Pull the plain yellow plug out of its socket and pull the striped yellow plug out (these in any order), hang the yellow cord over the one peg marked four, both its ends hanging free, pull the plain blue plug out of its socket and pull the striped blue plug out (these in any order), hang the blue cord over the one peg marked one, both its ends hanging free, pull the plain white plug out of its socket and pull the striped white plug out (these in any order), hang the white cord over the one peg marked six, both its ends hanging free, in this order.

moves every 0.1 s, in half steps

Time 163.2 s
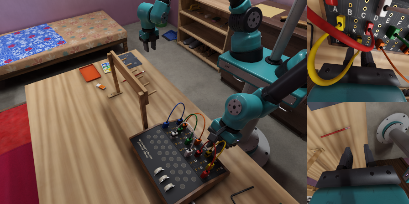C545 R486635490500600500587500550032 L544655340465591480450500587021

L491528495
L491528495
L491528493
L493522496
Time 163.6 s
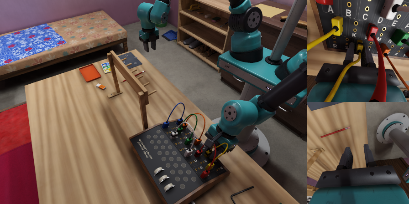C545 R486635490500600500587500550032 L542661339465591480450500587021

L496512499
hold
hold
L500500500500500500479
hold
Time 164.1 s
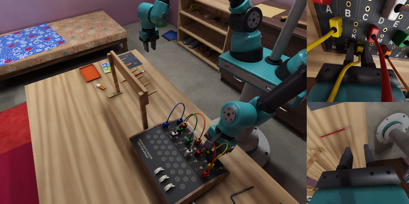C545 R486635490500600500587500550032 L541662339465591480450500587016

hold
hold
L502498501
L504492501
L506484502
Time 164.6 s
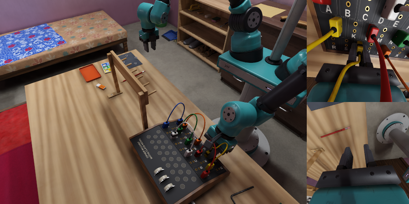C545 R486635490500600500587500550032 L541662339465591480450500587011

L507478504
L509474505
L507476504
L507476504
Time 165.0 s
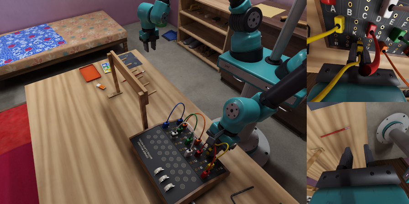C545 R486635490500600500586500550032 L543657340465591480450500587011

L509472505
L509476505
L503488503
hold
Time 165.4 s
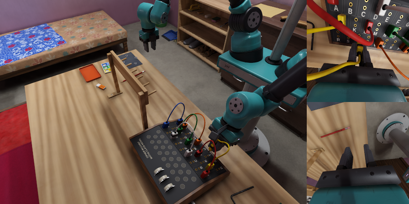C545 R486635490500600500587500550032 L545653341465591480450500587011

hold
hold
L527504514501500496500
L550510529504500493500
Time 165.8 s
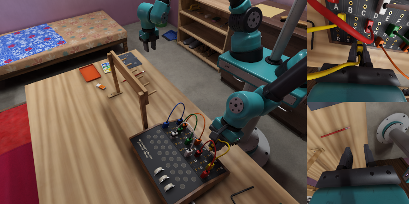C545 R486635490500600500587500550032 L547653342466592480450500587011

L548526528504500493500
L536544520504500493500
L520552510
L507550504501500498513
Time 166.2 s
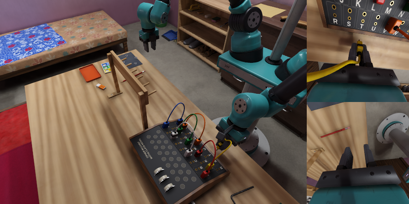C545 R486635490500600500587500550032 L554661346470594482450500587011

L502532501
hold
L498506501502500501500
L499502502
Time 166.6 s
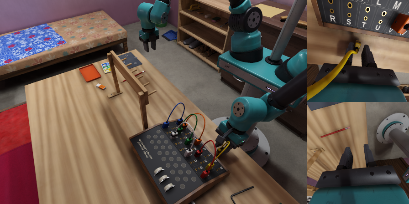C545 R486635490500600500587500550032 L555665346470594482450500586025

L507484506
L514460508
L523436513
L529426516
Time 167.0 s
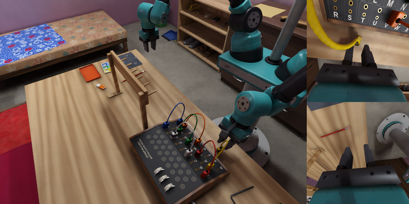C545 R486635490500600500587500550032 L558657348470594483450500586024

L530418513
L528418504498500501500
L521424477496500505500
L513438454496500507500
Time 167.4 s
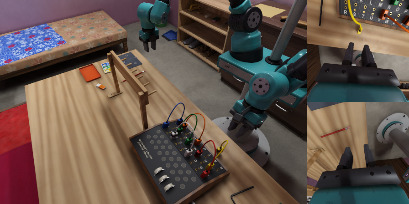C545 R486635490500600500587500550032 L564639348468593481450500587024

L506458450496500505500
L501472459496500505500
L498486477
L498496491
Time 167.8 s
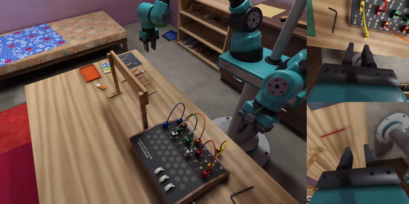C545 R486635490500600500587500550032 L565633339465591480450500587024

L499498498
hold
hold
hold
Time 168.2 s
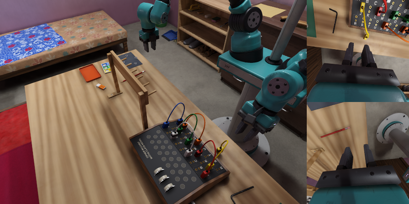C545 R486635490500600500587500550032 L564633339465591479450500587024

L481492493499500502497
L459484482496500505500
L441478475496500507500
L435478471496500507500
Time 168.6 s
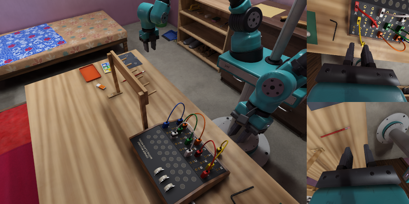C545 R486635490500600500587500550032 L555629335461589478450500587021

L445500474496500505500
L460528480497500503500
L475540487
L484542489
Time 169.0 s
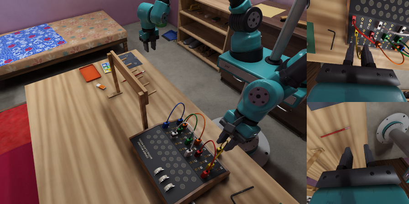C545 R486635490500600500587500550032 L547635331460588476450500587021

L492540492
L494540492
L496544491
L495550488
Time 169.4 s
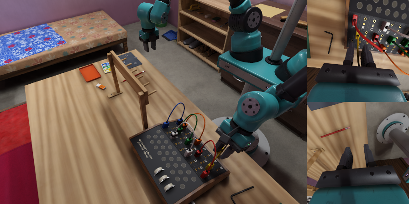C545 R486635490500600500587500550032 L546644329460588476450500587021

L489550487
L484542489
L488526492
hold
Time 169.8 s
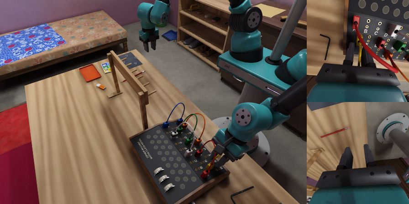C545 R486635490500600500587500550032 L543652327459588476450500587021

hold
L500500500
hold
hold
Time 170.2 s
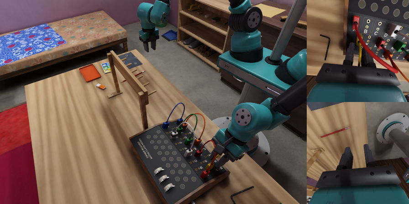C545 R486635490500600500587500550032 L543652327459588476450500587021

L495512496
L489524495
L485528494502500501500
L487522494
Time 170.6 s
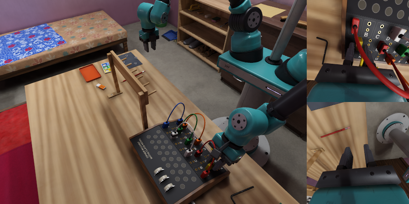C545 R486635490500600500587500550032 L541656325459588477450500587021

L493514496
hold
hold
L500502500500500500479
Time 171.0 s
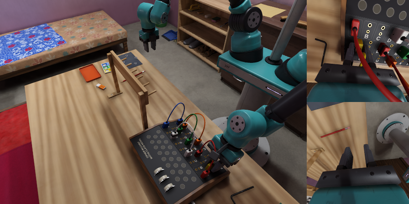C545 R486635490500600500587500550032 L540657325459588477450500587020

hold
hold
L500500500
L500498500
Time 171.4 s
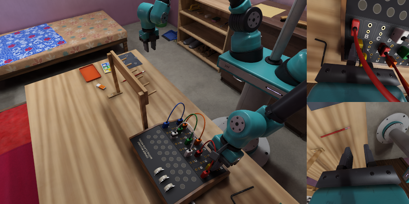C545 R486635490500600500587500550032 L540658325459588477450500587011

L502492501
L505484504
L507476504
L509472505
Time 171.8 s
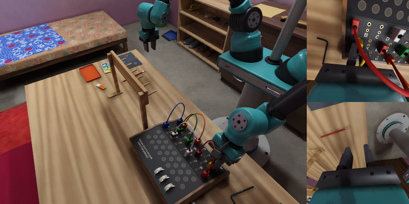C545 R486635490500600500587500550032 L541655326459588477450500587011

L509468505
L510466507
L507478506
hold
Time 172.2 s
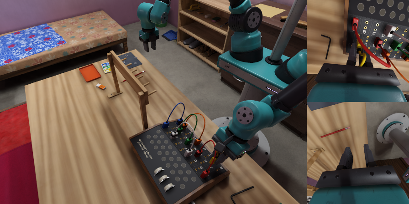C545 R486635490500600500587500550032 L543649327459588477450500587011

hold
hold
hold
hold
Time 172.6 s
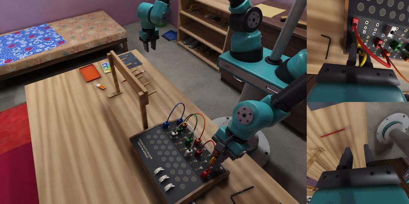C545 R486635490500600500587500550032 L543649327459588477450500587011

L509474505
L518444509
L523422513
L522412517
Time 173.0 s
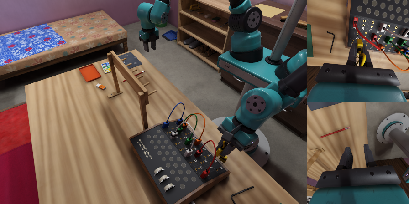C545 R486635490500600500587500550032 L547636329459588477450499587011

L517404519
L511398520
L502394521
L497394524
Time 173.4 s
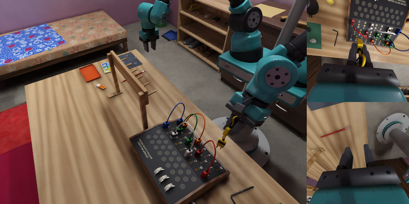C545 R486635490500600500587500550032 L549614333459588477450499587011

L493394525
L491392524
L488392528
L484400535501500498500
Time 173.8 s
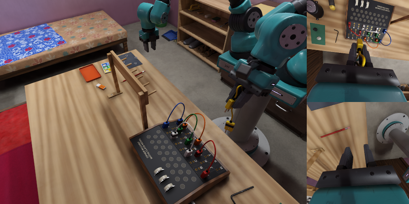C545 R486635490500600500587500550032 L547590340459588477450499587011

L470422556501500496500
L456452575502500492500
L446476589505500491500
L443494590507500491500
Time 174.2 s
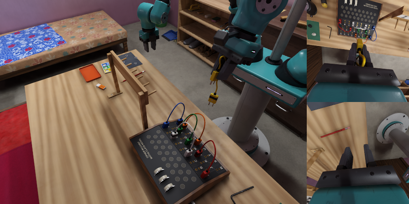C545 R486635490500600500587500550032 L537581356464591480450500587011

L441502591505500491500
L440502593505500489500
L441508591505502491500
L443514592504502493500
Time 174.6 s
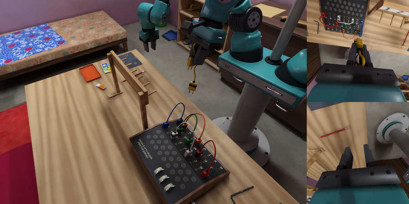C545 R486635490500600500587500550032 L524582377471594483450500587011

L446528589504500495500
L448542583503500497500
L449556579
L450562575
